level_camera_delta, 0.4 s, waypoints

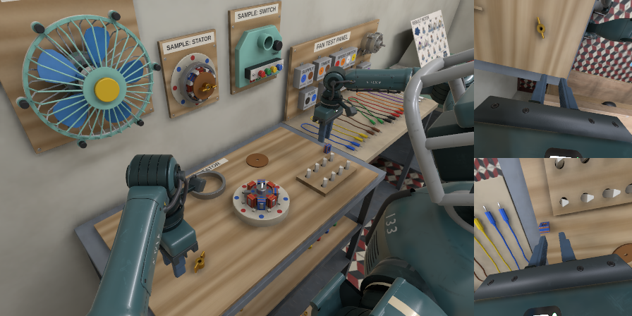R 293 563 888, 0 100 0, -70 0 -71, 24. L -122 484 336, 0 100 0, 68 0 -74, 24. Base. Camera 642, -1 59 81, 100 1 0

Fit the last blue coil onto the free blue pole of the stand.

R512512513500510500500 L500500500
